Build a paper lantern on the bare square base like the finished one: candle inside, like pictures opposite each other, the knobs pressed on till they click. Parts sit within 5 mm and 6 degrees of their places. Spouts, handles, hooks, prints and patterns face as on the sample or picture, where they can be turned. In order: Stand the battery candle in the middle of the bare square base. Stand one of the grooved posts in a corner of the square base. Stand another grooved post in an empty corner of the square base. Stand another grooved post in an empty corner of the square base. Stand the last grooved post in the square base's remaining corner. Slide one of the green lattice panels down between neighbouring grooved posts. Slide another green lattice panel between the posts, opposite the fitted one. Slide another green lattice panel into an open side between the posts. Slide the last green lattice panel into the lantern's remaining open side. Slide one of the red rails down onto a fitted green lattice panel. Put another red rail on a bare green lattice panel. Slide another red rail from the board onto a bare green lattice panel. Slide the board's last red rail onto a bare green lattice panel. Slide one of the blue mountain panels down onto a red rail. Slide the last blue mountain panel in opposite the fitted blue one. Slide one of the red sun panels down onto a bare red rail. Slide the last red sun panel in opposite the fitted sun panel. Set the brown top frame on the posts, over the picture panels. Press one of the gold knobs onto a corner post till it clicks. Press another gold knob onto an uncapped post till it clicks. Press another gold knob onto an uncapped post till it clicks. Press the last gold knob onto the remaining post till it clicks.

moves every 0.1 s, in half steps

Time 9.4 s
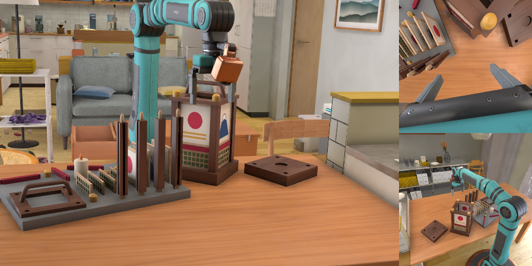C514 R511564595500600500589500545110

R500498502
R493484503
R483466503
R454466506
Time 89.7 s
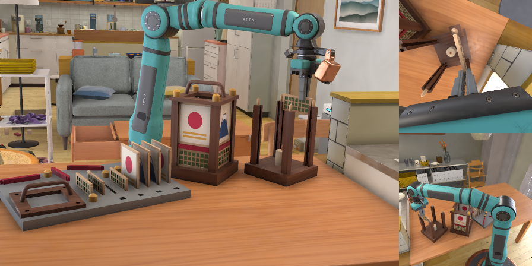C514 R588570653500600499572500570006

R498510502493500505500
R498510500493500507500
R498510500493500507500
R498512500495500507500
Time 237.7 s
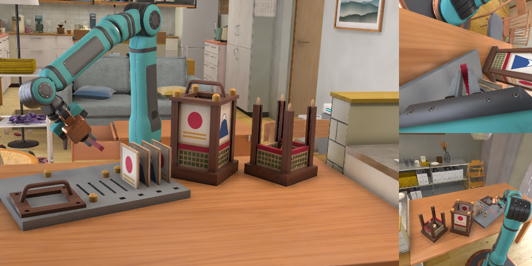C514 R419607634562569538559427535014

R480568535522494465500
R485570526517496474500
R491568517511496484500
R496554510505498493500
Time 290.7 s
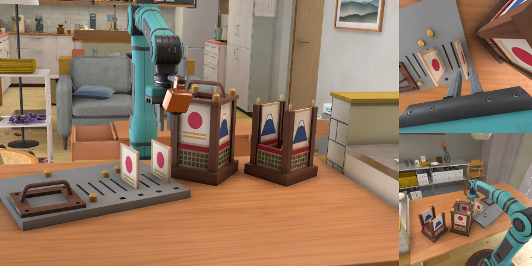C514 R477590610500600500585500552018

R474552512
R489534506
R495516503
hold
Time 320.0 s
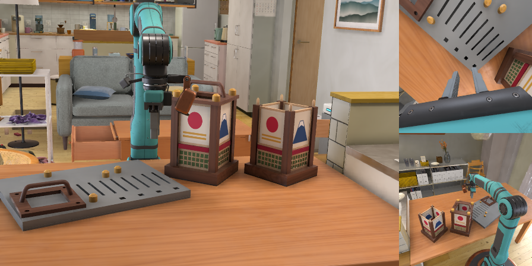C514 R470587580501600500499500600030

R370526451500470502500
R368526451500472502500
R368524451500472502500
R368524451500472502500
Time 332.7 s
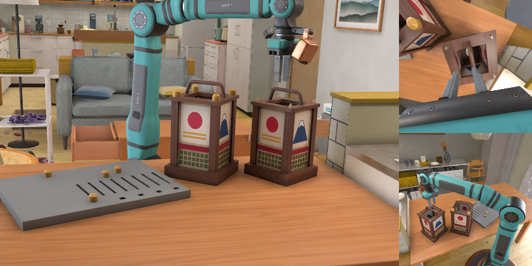C514 R566553643500600500572500570030

R377488438500502500500
R371496435500502500506
R371498435
R371498435
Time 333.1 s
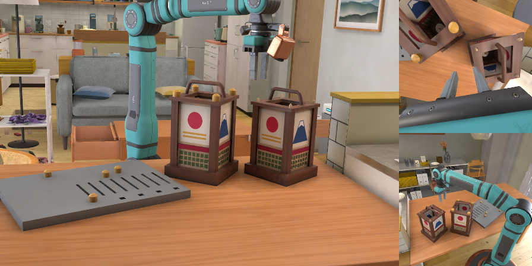C514 R545551633501600501572499569036

R371498437
R369502437498502502500
R368506441
R368510443
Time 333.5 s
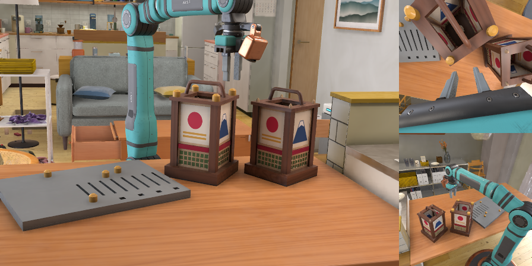C514 R524552622501600500573499569036

R367518449
R366526455
R366534463
R367544469500502502500
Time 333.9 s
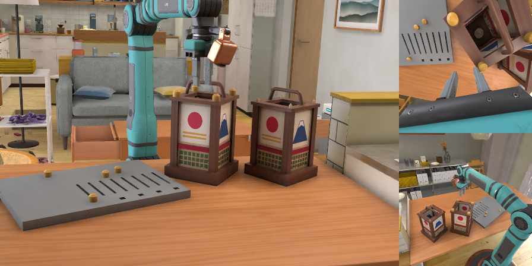C514 R501556614501600500573499568036

R370554478
R372564486
R376572499
R383580506
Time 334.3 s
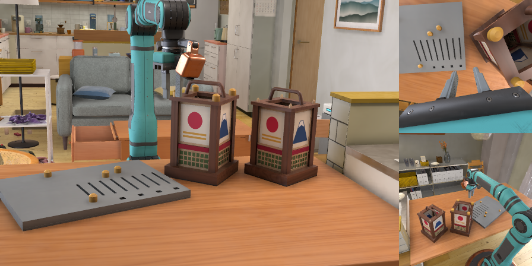C514 R480566611501600500574499568036

R390588516
R395594523
R398596529498502500500
R399598531
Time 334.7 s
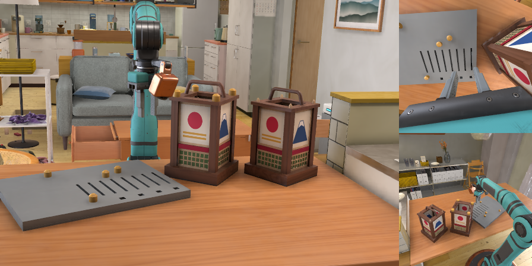C514 R462581614501600500574499568036

R401600532
R405600530500500502500
R421598525
R440596520
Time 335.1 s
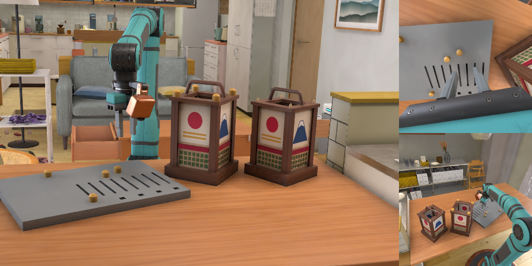C514 R447597619501600500574499567036

R459592513
R474586510
R485574506
R493560505
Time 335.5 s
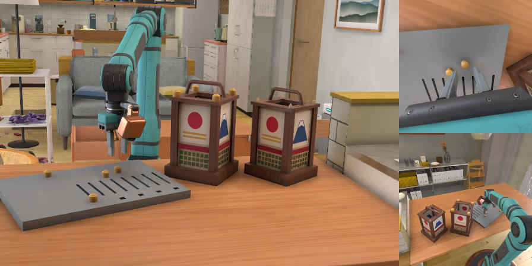C514 R441612621501600500574499567036

R499538504
hold
hold
hold
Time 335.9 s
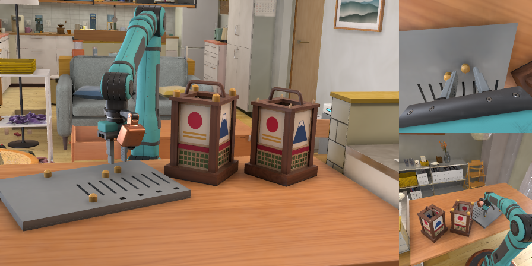C514 R441617621501600500574500567036

hold
hold
hold
R502500502
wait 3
R500514500500502500500
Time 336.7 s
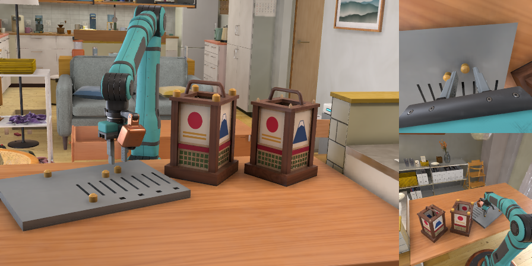C514 R441618621501600500574500567036

R498528500
R498540500500502502500
R498536502
R500524502
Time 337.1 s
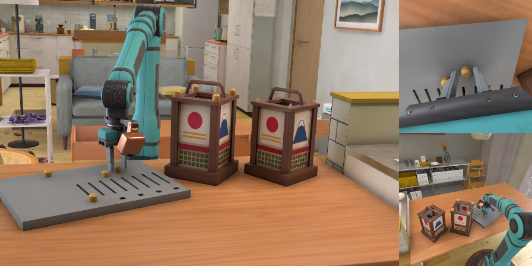C514 R441624621500600500575500566036

hold
hold
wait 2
R500498502500500500464
hold
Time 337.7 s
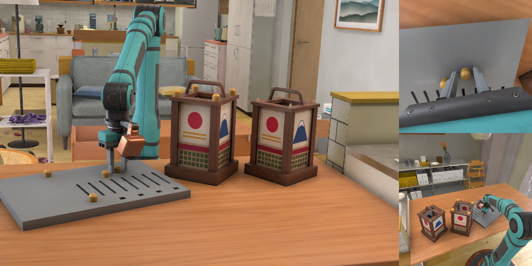C514 R441625621500600500575500566026

hold
hold
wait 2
R500476502
R502452502
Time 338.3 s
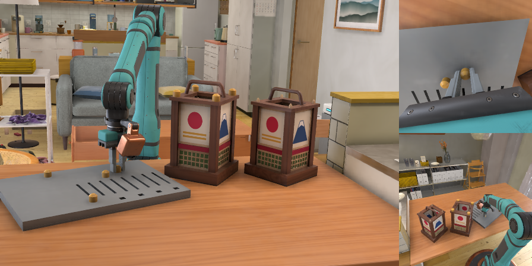C514 R441623621500600500575500566021

R504416503
R508394501
R520378499
R537374498
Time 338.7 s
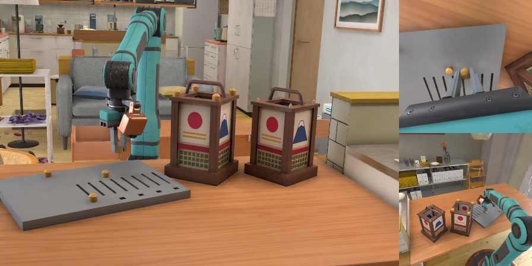C514 R443606621500600500575500566021

R557378498
R574386496
R588398495500498498500
R599408493
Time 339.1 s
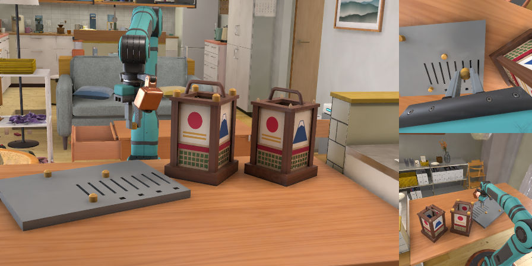C514 R455588620499600500574501567021

R607414492
R609416492
R611416493
R611418493
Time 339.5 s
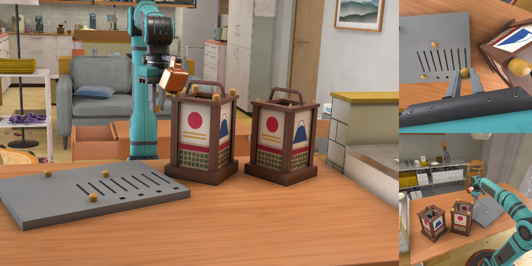C514 R473573618500600500574501567021

R613420493500498500500
R612420495
R614422499
R615426503
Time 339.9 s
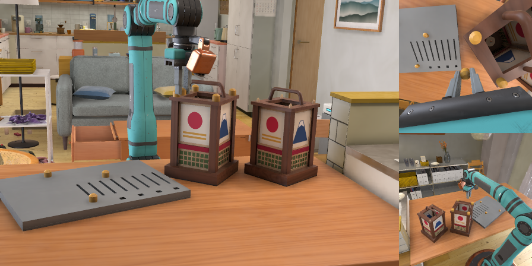C514 R492560617499600500574501568021

R618432508
R621436515500498498500
R624446523
R624456533
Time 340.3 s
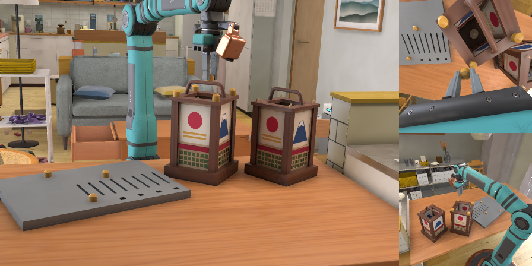C514 R512550619499600499573501568021

R623474550
R619490561
R611512576500498498500
R601530584
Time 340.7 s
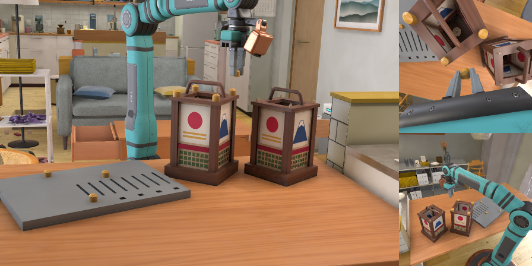C514 R532549629499600499573501569021

R594542591
R588548590
R576554580
R558560565
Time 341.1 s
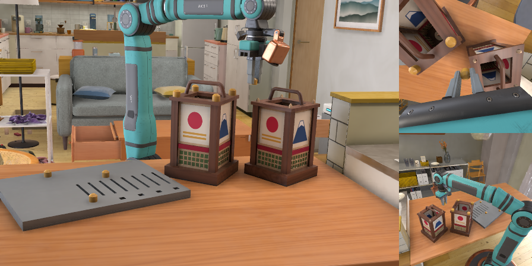C514 R547557643499600499572501569021

R537560543
R518554523
R507536509
hold
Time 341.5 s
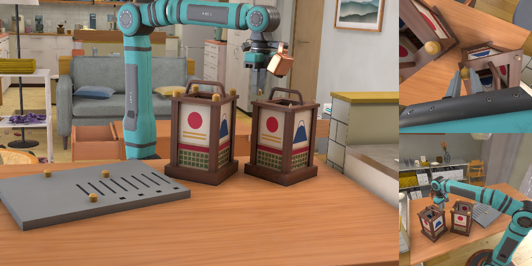C514 R550565647500600500572500569021

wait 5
R498498502
hold
hold
R496500501500498500500
R496504501
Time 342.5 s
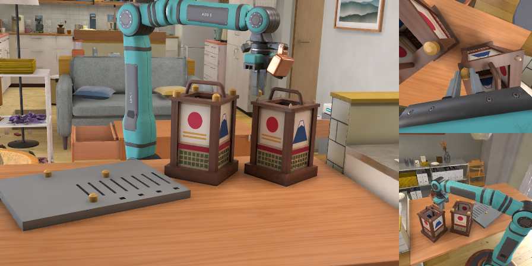C514 R550566647500600500572500569021

R496508499
R496510499
R498512500
R498512502
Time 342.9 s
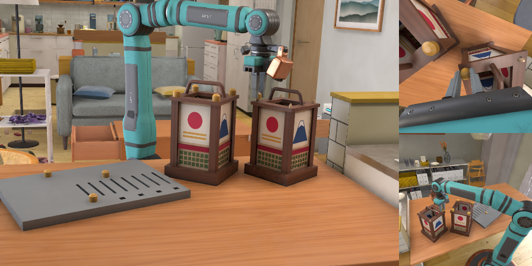C514 R550568647500600500572500570021

R498512502
R498512502
R498512502
R498512502
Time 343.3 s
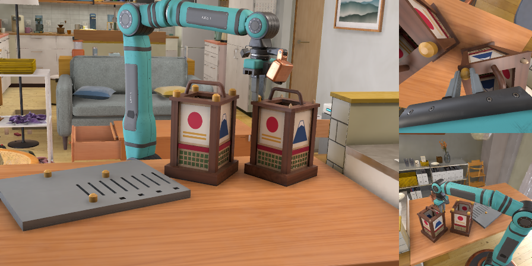C514 R550570647500600500572500570021

R498512502
R498518502
hold
R498516500
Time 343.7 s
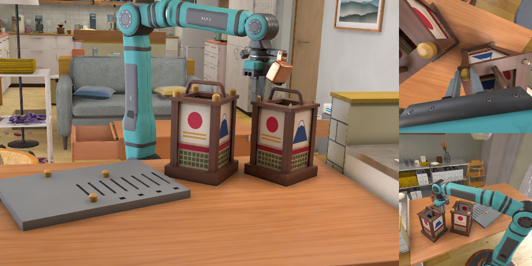C514 R550571647500600500572500570021

hold
hold
R500506502
R500502502500500500515
hold
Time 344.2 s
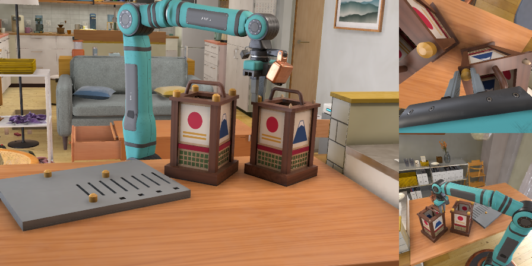C514 R550571647500600500572500570034

hold
R498502502
hold
hold
R498478502
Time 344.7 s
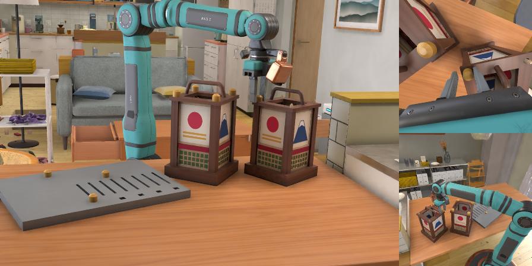C514 R550571647500600500572500570036

R496454499500500502500
R482426485
R465412466
R443420440
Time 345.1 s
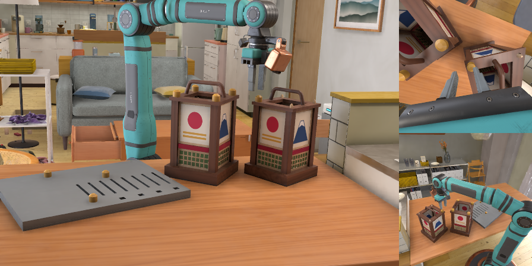C514 R547560643500600500572500570036

R427436418
R415452406500502500500
R407460403
R400472408
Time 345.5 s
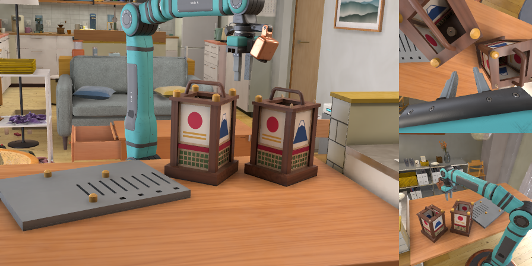C514 R533551628500600500572500569036

R391486414
R385504427
R379522439
R376538452498502502500
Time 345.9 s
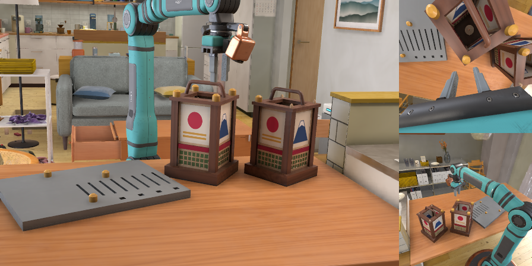C514 R514552616500600500572499569036

R375550462
R375560471
R378566479
R381570486
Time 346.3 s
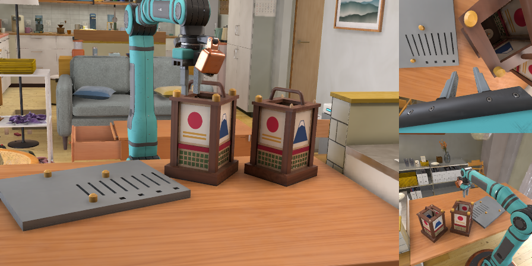C514 R493562611500600500573500568036

R382574490500502502500
R383578494
R385582497
R386584501
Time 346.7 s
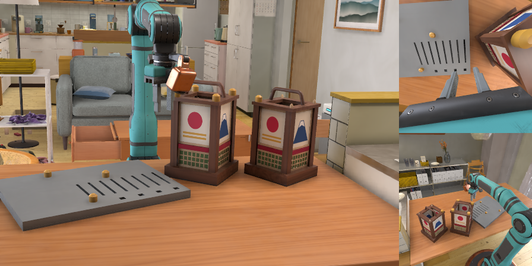C514 R474575610500600500574500568036

R386584501
R386584501
R386584501
R386584501500502502500
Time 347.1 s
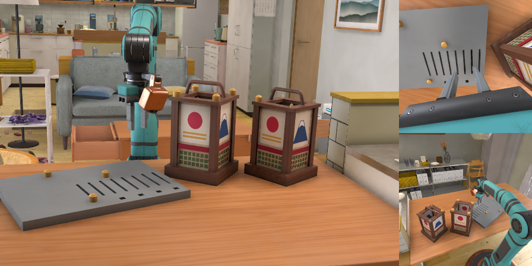C514 R455589610500600500574500568036

R388584503
R396586502
R406586502
R429586502
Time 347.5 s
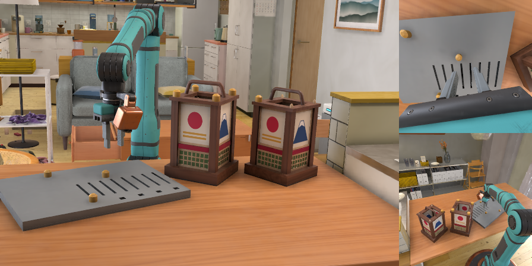C514 R438604609500600500574500567036

R451582502
R473572502
R487560502
R495538503
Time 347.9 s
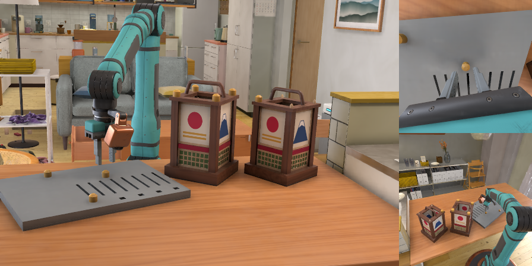C514 R434616609499600500574500567036

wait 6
R502496502
hold
hold
hold
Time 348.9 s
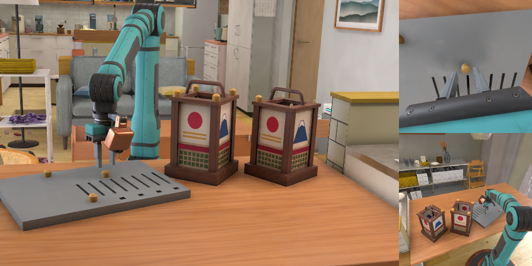C514 R434617610499600500574500567036

R502514500
R502530500498502498500
R502542500
R500540502
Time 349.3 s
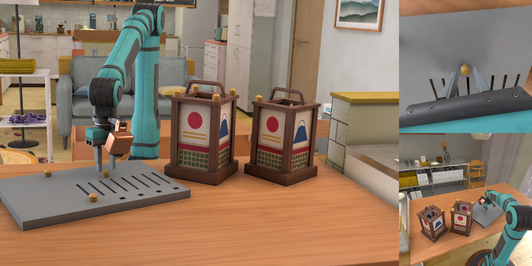C514 R434621609500600500575500567036

R500528502
hold
hold
hold
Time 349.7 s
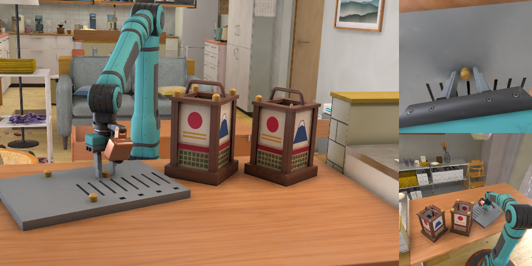C514 R434625609500600500575500566036

hold
R500498502500500500464
hold
hold
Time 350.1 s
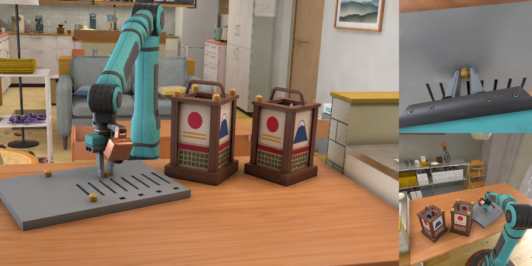C514 R434625609500600500575500566021

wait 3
R504476501
R512452500
R536428494
R561416488
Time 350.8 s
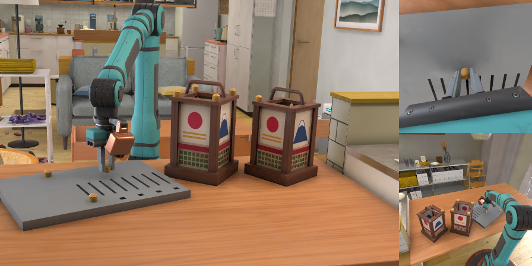C514 R436619609500600500575500566021

R588416483
R605420479500498500500
R614424477
R618426476
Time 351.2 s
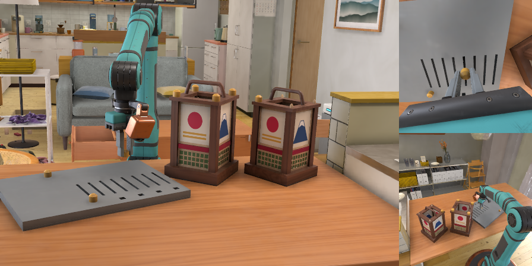C514 R451606605499600500574501567021

R618426476
R618428476
R617428478
R619430480500498498500
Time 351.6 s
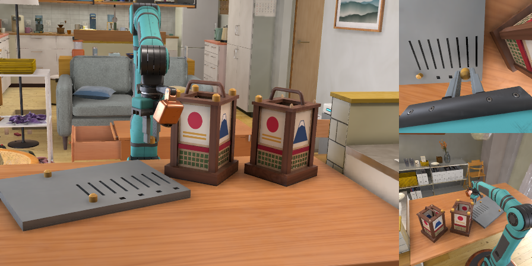C514 R471594601499600500574501567021

R622430484
R623432491
R624434497
R625438503
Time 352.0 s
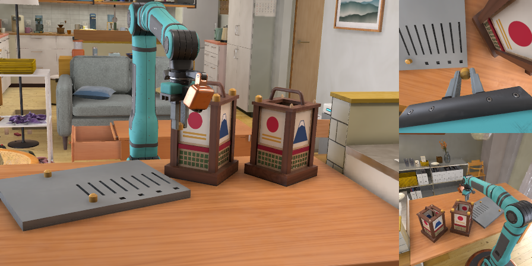C514 R491582599499600500574501568021

R626442509
R627444516500498498500
R628448522
R627452528
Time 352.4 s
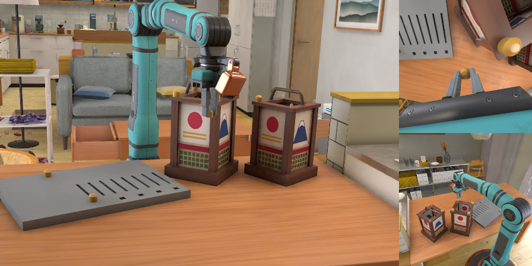C514 R513573600500600500573501568021

R628456536
R626460544
R625466552
R624468558500498498500
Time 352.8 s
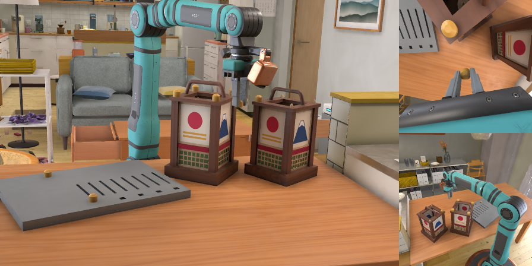C514 R534567606500600500573501568021

R621470561
R621472561
R621472561
R619476561
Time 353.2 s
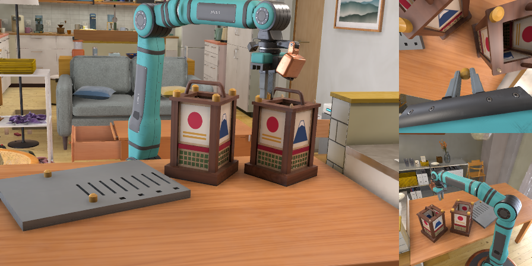C514 R555562616500600499572501569021

R610486557
R595504549500498500500
R565522535
R535534520
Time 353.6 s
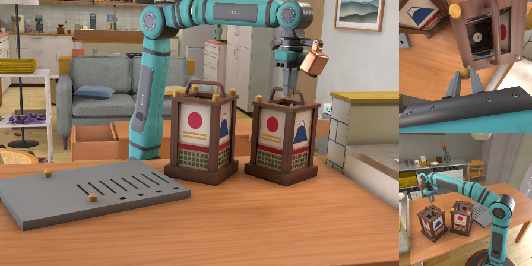C514 R572562625499600499572501570021

R513528508
hold
R498502502
hold
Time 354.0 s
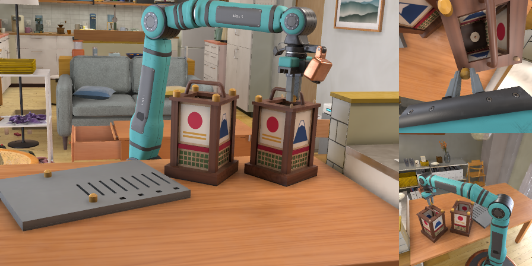C514 R574566626500600499572501570021

hold
hold
hold
R494496499
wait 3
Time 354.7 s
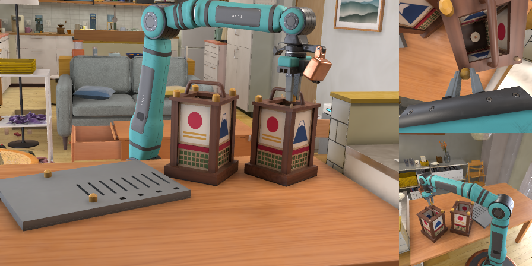C514 R573565625500600499572501570021

hold
R496500499
R496502497500500498500
R495506495
R496508497
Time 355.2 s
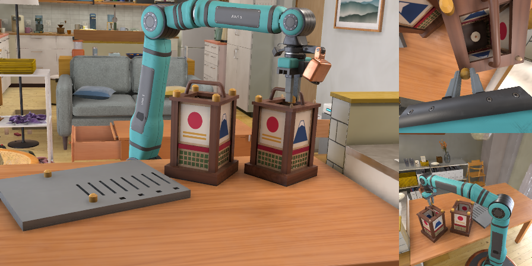C514 R573566625500600500572500570021

R496510499
R498510500
R498510502
R498510502
